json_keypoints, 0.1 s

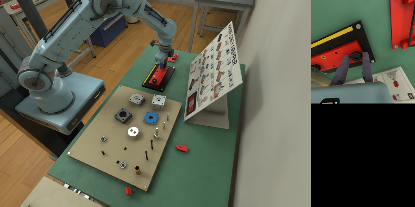R 453 431 18, 1 0 -100, 15 99 1, 32. Base. Camera 712 -303 602, -26 58 -77, 92 38 -2
{"arm": {"points": [452.6, 430.2, 137.9, 449.3, 404.9, 17.8, 457.4, 456.6, 18.1]}, "base": [0.0, 0.0, 0.000]}

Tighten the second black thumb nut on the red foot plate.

{"arm": {"points": [446.6, 430.4, 137.9, 454.7, 405.1, 18.0, 440.1, 455.4, 17.8]}, "base": [0.0, -0.2, 0.000]}
